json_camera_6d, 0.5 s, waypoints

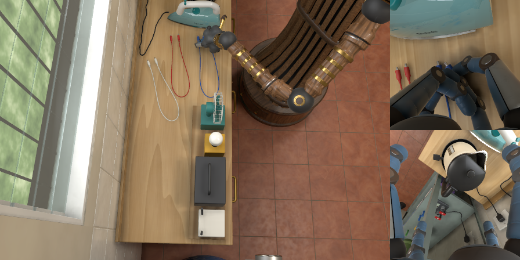R 71 -883 1561, -5 34 94, -99 -14 0, 195, tips 0 -110 179, 109 0 179, 0 109 179, -109 0 179. L 56 -478 1779, -32 -28 91, 87 -47 16, 6, tips 0 7 164, -26 0 111, -1 -18 161, 16 0 142. Base. Camera 1560, 1 -31 -95
{"right": {"position": [0.071, -0.883, 1.561], "rotation": [-0.127, 0.931, -0.341, -0.991, -0.137, -0.005], "gripper": 0.195, "thumb": [0.000, -0.110, 0.179], "index": [0.109, 0.000, 0.179], "middle": [0.000, 0.109, 0.179], "ring": [-0.109, 0.000, 0.179]}, "left": {"position": [0.056, -0.478, 1.779], "rotation": [-0.383, -0.836, -0.393, 0.868, -0.471, 0.158], "gripper": 0.006, "thumb": [0.000, 0.007, 0.164], "index": [-0.026, 0.000, 0.111], "middle": [-0.001, -0.018, 0.161], "ring": [0.016, 0.000, 0.142]}, "base": [0.000, 0.000, 0.000]}

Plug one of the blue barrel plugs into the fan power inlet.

{"right": {"position": [0.071, -0.883, 1.561], "rotation": [-0.127, 0.931, -0.341, -0.990, -0.138, -0.006], "gripper": 0.195, "thumb": [0.000, -0.110, 0.179], "index": [0.109, 0.000, 0.179], "middle": [0.000, 0.109, 0.179], "ring": [-0.109, 0.000, 0.179]}, "left": {"position": [0.056, -0.486, 1.754], "rotation": [-0.382, -0.836, -0.394, 0.868, -0.471, 0.158], "gripper": 0.000, "thumb": [0.000, -0.004, 0.154], "index": [-0.026, 0.000, 0.113], "middle": [0.000, -0.004, 0.150], "ring": [0.022, 0.000, 0.134]}, "base": [0.000, 0.000, 0.000]}
